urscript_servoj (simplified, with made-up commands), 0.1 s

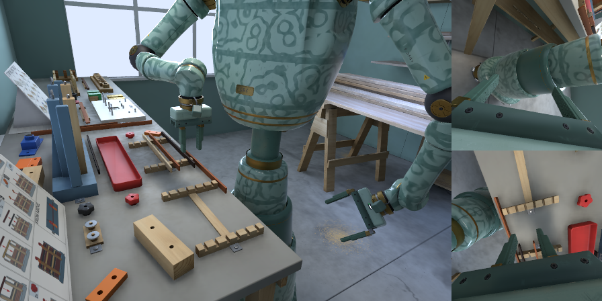R joints 35 36 -83 123 74 -112 50, 235 -116 936, 0 -1 -100, 94 -35 0, 40. L joints 1 45 -111 56 -112 -62 38, -6 278 738, 30 -73 -62, -45 -68 58, 110. Torso joints 502. Base. Camera 771 447 1258, -72 -58 -39, -64 77 4
right: servoj([0.6195, 0.6264, -1.4470, 2.1481, 1.2905, -1.9461, 0.8768])
right: rq_move(162)
left: servoj([0.0121, 0.7889, -1.9366, 0.9841, -1.9486, -1.0815, 0.6673])
left: rq_move(0)
set_torso([0.502])
set_base([0.000, 0.000, 0.0000])

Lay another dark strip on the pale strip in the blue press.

right: servoj([0.6175, 0.6313, -1.4469, 2.1522, 1.2872, -1.9423, 0.8741])
left: servoj([0.0112, 0.7900, -1.9356, 0.9894, -1.9469, -1.0783, 0.6603])
set_base([-0.009, -0.015, 0.0000])
